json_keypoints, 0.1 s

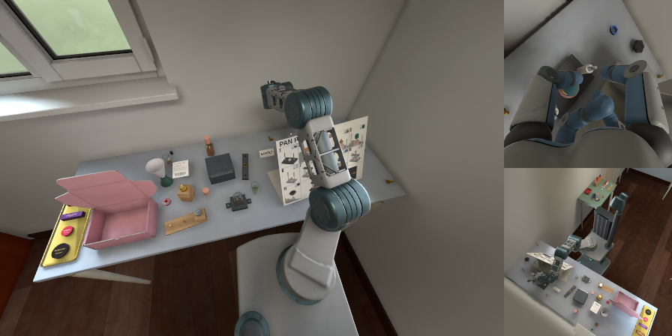R 676 -177 940, 11 -58 -80, -98 -18 0, 30, tips 0 -25 157, 39 0 158, 0 24 157, 24 0 98. Base. Head -6 54. Camera 12 156 1555, 58 -6 -81, -10 -100 0
{"arm": {"points": [662.9, -106.8, 1036.7, 700.3, -172.4, 940.2, 651.3, -181.4, 940.1], "thumb": [0.0, -24.6, 157.4], "index": [39.3, 0.0, 157.7], "middle": [0.0, 24.2, 157.1], "ring": [23.6, 0.0, 98.3]}, "base": [0.0, 0.0, 0.000], "head": [-0.098, 0.950]}

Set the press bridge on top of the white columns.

{"arm": {"points": [660.6, -94.2, 1053.5, 697.7, -160.1, 957.0, 648.3, -169.0, 957.2], "thumb": [0.0, -25.4, 157.8], "index": [39.0, 0.0, 157.6], "middle": [0.0, 24.3, 157.1], "ring": [23.3, 0.0, 98.8]}, "base": [-0.2, 0.0, 0.000]}
